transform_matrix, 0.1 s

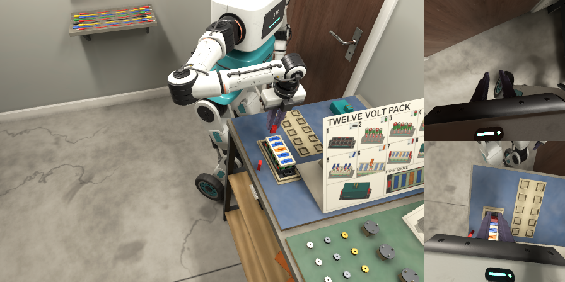R 325 -333 969, -10 10 -99, 68 73 1, 19. L 109 331 369, 0 0 -100, 57 -82 0, 30. Base. Camera 524 -1048 1672, -36 57 -74, 84 54 0
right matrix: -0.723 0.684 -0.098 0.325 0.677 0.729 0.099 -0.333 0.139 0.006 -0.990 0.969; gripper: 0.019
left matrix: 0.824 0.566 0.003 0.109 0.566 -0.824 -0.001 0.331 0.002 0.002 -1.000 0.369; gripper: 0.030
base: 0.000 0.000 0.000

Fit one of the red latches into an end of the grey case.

right matrix: -0.729 0.677 -0.100 0.325 0.670 0.736 0.095 -0.335 0.138 0.002 -0.990 0.947; gripper: 0.000
